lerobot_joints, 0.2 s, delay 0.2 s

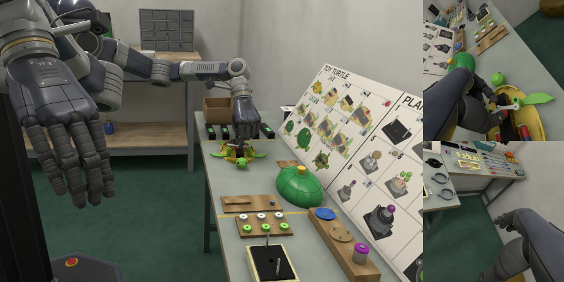R joints -32 81 55 105 -65 -97 -35, 494 -316 245, 0 0 -100, 89 -45 0, 96, tips 15 -12 123, 21 106 124, 4 106 125, -13 107 122, -28 104 102. L joints 56 67 -72 64 96 -76 -62, 558 305 48, 0 -5 -100, -48 88 -4, 8, tips 15 -30 125, 16 -62 125, 6 -43 72, -10 -40 64, -22 -39 58. Torso joints 496. Camera 755 -599 436, -28 88 -38, 95 32 3
{"right_j1.pos": -31.5, "right_j2.pos": 80.7, "right_j3.pos": 55.2, "right_j4.pos": 105.5, "right_j5.pos": -64.7, "right_j6.pos": -96.7, "right_j7.pos": -34.6, "right_grip.pos": 100, "right_thumb_x.pos": 15.0, "right_thumb_y.pos": -12.0, "right_thumb_z.pos": 123.1, "right_index_x.pos": 21.1, "right_index_y.pos": 105.6, "right_index_z.pos": 124.2, "right_middle_x.pos": 4.0, "right_middle_y.pos": 106.3, "right_middle_z.pos": 125.3, "right_ring_x.pos": -12.5, "right_ring_y.pos": 106.7, "right_ring_z.pos": 121.6, "right_little_x.pos": -28.1, "right_little_y.pos": 104.4, "right_little_z.pos": 102.2, "left_j1.pos": 56.5, "left_j2.pos": 67.3, "left_j3.pos": -71.7, "left_j4.pos": 63.7, "left_j5.pos": 96.4, "left_j6.pos": -75.7, "left_j7.pos": -61.6, "left_grip.pos": 8, "left_thumb_x.pos": 15.3, "left_thumb_y.pos": -30.3, "left_thumb_z.pos": 124.8, "left_index_x.pos": 15.5, "left_index_y.pos": -62.4, "left_index_z.pos": 125.2, "left_middle_x.pos": 6.2, "left_middle_y.pos": -43.3, "left_middle_z.pos": 72.1, "left_ring_x.pos": -9.5, "left_ring_y.pos": -40.1, "left_ring_z.pos": 64.2, "left_little_x.pos": -21.6, "left_little_y.pos": -39.1, "left_little_z.pos": 58.2, "t1.pos": 496.1}

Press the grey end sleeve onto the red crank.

{"right_j1.pos": -31.5, "right_j2.pos": 80.7, "right_j3.pos": 55.2, "right_j4.pos": 105.5, "right_j5.pos": -64.7, "right_j6.pos": -96.7, "right_j7.pos": -34.6, "right_grip.pos": 100, "right_thumb_x.pos": 14.9, "right_thumb_y.pos": -12.0, "right_thumb_z.pos": 123.1, "right_index_x.pos": 21.1, "right_index_y.pos": 105.6, "right_index_z.pos": 124.3, "right_middle_x.pos": 3.9, "right_middle_y.pos": 106.3, "right_middle_z.pos": 125.3, "right_ring_x.pos": -12.6, "right_ring_y.pos": 106.7, "right_ring_z.pos": 121.6, "right_little_x.pos": -28.2, "right_little_y.pos": 104.3, "right_little_z.pos": 102.2, "left_j1.pos": 56.4, "left_j2.pos": 69.2, "left_j3.pos": -70.3, "left_j4.pos": 64.6, "left_j5.pos": 96.9, "left_j6.pos": -77.5, "left_j7.pos": -59.8, "left_grip.pos": 8, "left_thumb_x.pos": 15.3, "left_thumb_y.pos": -30.5, "left_thumb_z.pos": 124.8, "left_index_x.pos": 15.3, "left_index_y.pos": -62.8, "left_index_z.pos": 125.2, "left_middle_x.pos": 6.2, "left_middle_y.pos": -43.3, "left_middle_z.pos": 74.1, "left_ring_x.pos": -9.5, "left_ring_y.pos": -40.1, "left_ring_z.pos": 65.6, "left_little_x.pos": -21.5, "left_little_y.pos": -38.9, "left_little_z.pos": 59.5, "t1.pos": 496.1}
